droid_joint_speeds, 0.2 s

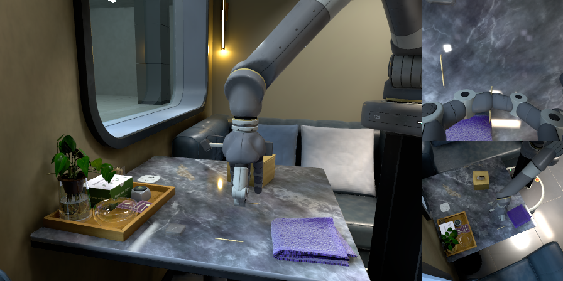R joints -17 50 -34 102 28 48 83, 606 -85 53, 0 0 -100, -71 -71 0, 0, tips 0 -10 157, 30 102 173, 0 6 159, -30 102 173. Torso joints 747. Camera 1035 456 354, -52 -83 -21, -85 53 1

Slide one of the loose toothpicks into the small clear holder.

[-0.02, -0.05, -0.03, 0.00, -0.05, 0.05, 0.01, 1.00, 0.000, 0.000, 0.000, 0.000, -0.005, 0.003, 0.000, 0.000, 0.000, 0.000, -0.005, 0.001, 0.000]
